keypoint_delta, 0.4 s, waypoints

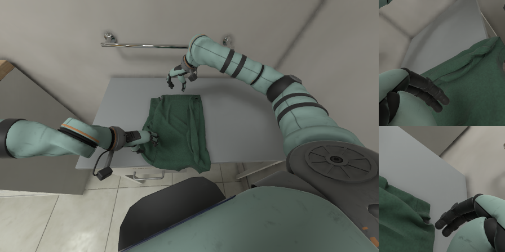R -33 400 440, 5 100 -2, -92 6 38, 40, tips 13 13 104, 18 66 105, 4 66 105. L -123 423 163, 5 100 3, -83 6 -56, 34, tips 13 -16 104, 18 -62 105, 3 -63 105. Base. Head -22 52. Camera 733, 4 86 51, 100 -5 0

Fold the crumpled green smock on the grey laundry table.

R498489493482504503491497503t500500500i500500499m500500500 L478496503483496489491503495t500501500i500500500m500500500 B500500500 E501500
